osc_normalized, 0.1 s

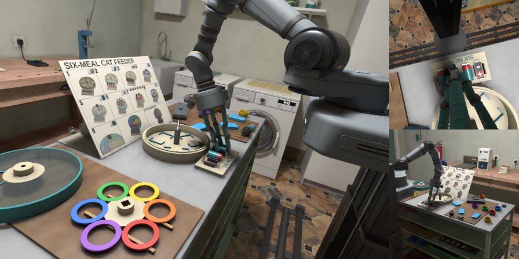R 380 -33 57, -44 1 -90, -43 88 22, 30. Base. Camera 212 685 409, 33 -86 -39, -90 -41 13

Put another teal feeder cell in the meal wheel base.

[0.000, -0.002, -0.011, 0.000, 0.000, 0.000, 0.69, 0.000, 0.000, 0.000]
